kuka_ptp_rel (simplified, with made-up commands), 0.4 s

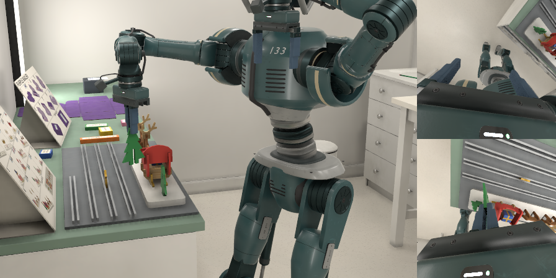R joints 100 45 -94 107 -83 91 57, 441 -182 226, 0 0 -100, 8 -100 0, 5. L joints 136 49 -81 125 -39 105 -95, 237 166 431, 0 0 -100, 0 -100 0, 110. Torso joints 474. Base. Camera 1205 1122 620, -60 -75 -27, -78 62 -1

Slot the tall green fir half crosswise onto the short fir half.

R: PTP_REL {A1 1.51, A2 -2.26, A3 0.71, A4 10.42, A5 2.29, A6 -1.01, A7 36.24}
R: GRIP(0.0)
L: PTP_REL {A1 -0.03, A2 -0.06, A3 -0.03, A4 -0.05, A5 -0.05, A6 -0.01, A7 -0.02}
